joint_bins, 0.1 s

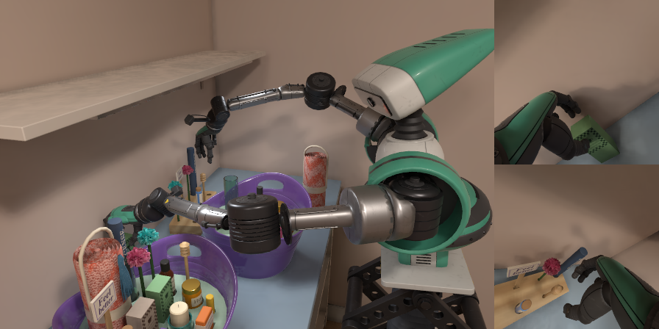R joints 124 26 -125 67 84 -72 81, 677 -235 224, 0 0 -100, 76 -65 0, 48, tips 15 15 125, 24 78 126, 6 78 126, -10 40 66, -22 39 60. L joints 95 27 -104 61 45 -33 62, 766 155 116, 36 -2 -93, -93 6 -36, 48, tips 15 -16 124, 24 -79 125, 6 -78 125, -10 -40 66, -22 -39 59. Torso joints 251. Base. Camera 135 889 684, 30 -88 -37, -95 -32 -2

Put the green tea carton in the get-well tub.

128 128 128 128 128 128 128 127 128 128 128 128 128 128 128 128 128 128 128 128 128 128 128 126 127 128 127 126 129 129 102 128 127 128 128 129 128 128 129 128 128 128 128 128 128 128 128 128 128 128
